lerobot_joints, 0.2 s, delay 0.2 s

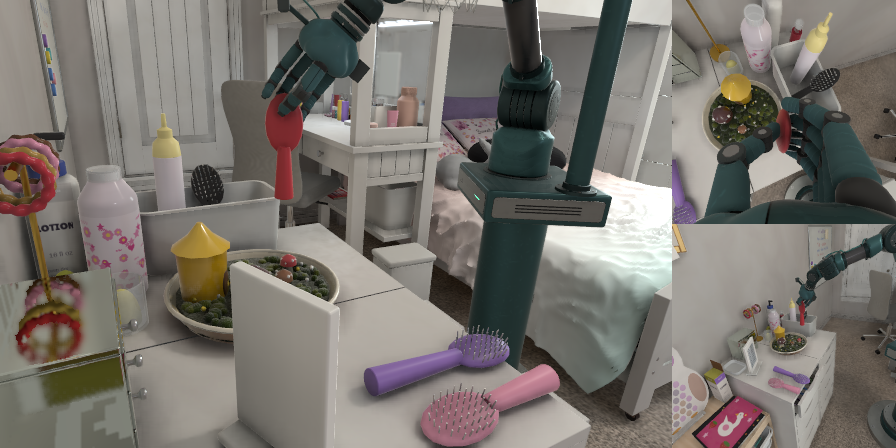R joints -54 37 81 37 32 103, 583 471 308, 62 -1 -79, 17 -97 15, 6, tips 0 -12 143, 35 5 144, 12 12 146, -12 11 146, -35 6 145. Camera 471 1233 384, 3 -94 -35, -100 -4 3
{"j1.pos": -53.8, "j2.pos": 36.8, "j3.pos": 81.0, "j4.pos": 36.7, "j5.pos": 31.9, "j6.pos": 102.7, "grip.pos": 4, "thumb_x.pos": 0.0, "thumb_y.pos": -12.2, "thumb_z.pos": 142.9, "index_x.pos": 34.5, "index_y.pos": 5.3, "index_z.pos": 144.1, "middle_x.pos": 11.5, "middle_y.pos": 12.0, "middle_z.pos": 146.4, "ring_x.pos": -11.5, "ring_y.pos": 11.2, "ring_z.pos": 146.3, "little_x.pos": -34.5, "little_y.pos": 6.2, "little_z.pos": 145.1}

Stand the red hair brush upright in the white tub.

{"j1.pos": -44.7, "j2.pos": 37.3, "j3.pos": 79.7, "j4.pos": 30.6, "j5.pos": 29.9, "j6.pos": 96.9, "grip.pos": 0, "thumb_x.pos": 0.0, "thumb_y.pos": -2.2, "thumb_z.pos": 138.9, "index_x.pos": 34.5, "index_y.pos": 5.1, "index_z.pos": 144.1, "middle_x.pos": 11.5, "middle_y.pos": 2.0, "middle_z.pos": 143.4, "ring_x.pos": -11.5, "ring_y.pos": 3.5, "ring_z.pos": 143.4, "little_x.pos": -34.5, "little_y.pos": 2.7, "little_z.pos": 143.5}
